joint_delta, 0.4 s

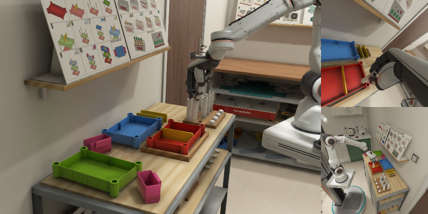R joints -49 0 122 -66 64 83, 472 270 221, 4 -2 -100, 92 -39 5, 13, tips 22 48 176, 34 80 177, 8 84 178, -14 60 80, -31 59 72. Torso joints 520. Base. Camera -497 1471 667, 66 -68 -31, -71 -71 3

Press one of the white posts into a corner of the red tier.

R381564424502600532487t502532487i497485494m499482491r499501499l501500500 B500500500
